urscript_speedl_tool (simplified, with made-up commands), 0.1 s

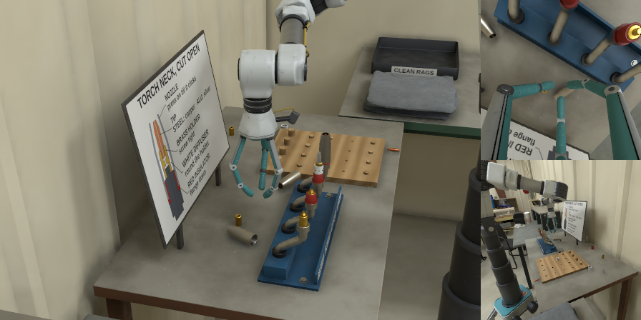R 25 752 1230, 1 100 0, -27 0 -96, 25, tips 0 -19 199, 16 9 199, -16 10 199. Base. Camera 869, -1 48 88, 100 2 0

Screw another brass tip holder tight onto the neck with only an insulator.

speedl(in_tool([-0.114, -0.043, 0.117, 0.00, 0.00, 0.00]), a=5)
rq_move(216)
set_thumb([0.000, 0.000, 0.000])
set_index([0.000, 0.000, 0.000])
set_middle([0.000, 0.000, 0.000])
set_base([0.000, 0.000, 0.00])
